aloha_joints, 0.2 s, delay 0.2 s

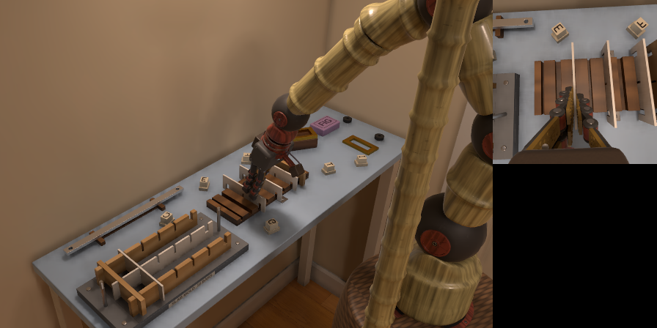R joints -23 -12 37 117 -3 16 5, 473 182 60, 34 13 -93, 35 -94 0, 3. Torso joints 138. Camera -440 662 834, 74 -37 -56, -44 -90 2
[-0.396, -0.206, 0.654, 2.035, -0.050, 0.284, 0.083, 0.02, 0.138]

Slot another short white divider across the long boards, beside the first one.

[-0.400, -0.242, 0.612, 2.037, -0.044, 0.360, 0.080, 0.00, 0.138]
